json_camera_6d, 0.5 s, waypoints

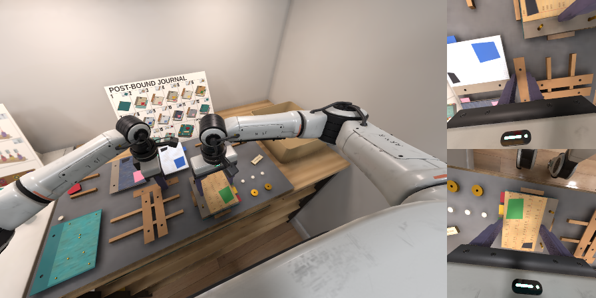R -27 133 540, -1 69 73, -91 30 -29, 102. L -228 128 568, 0 68 73, 40 67 -63, 27. Base. Camera 526, 0 -69 -73
{"right": {"position": [-0.027, 0.133, 0.540], "rotation": [0.413, 0.665, -0.622, -0.911, 0.298, -0.287], "gripper": 0.102}, "left": {"position": [-0.228, 0.128, 0.568], "rotation": [0.916, -0.293, 0.273, 0.401, 0.670, -0.625], "gripper": 0.027}, "base": [0.000, 0.000, 0.000]}

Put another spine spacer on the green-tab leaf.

{"right": {"position": [-0.025, 0.120, 0.528], "rotation": [0.411, 0.667, -0.621, -0.912, 0.297, -0.284], "gripper": 0.113}, "left": {"position": [-0.228, 0.127, 0.567], "rotation": [0.916, -0.293, 0.273, 0.400, 0.670, -0.625], "gripper": 0.017}, "base": [0.000, 0.000, 0.000]}
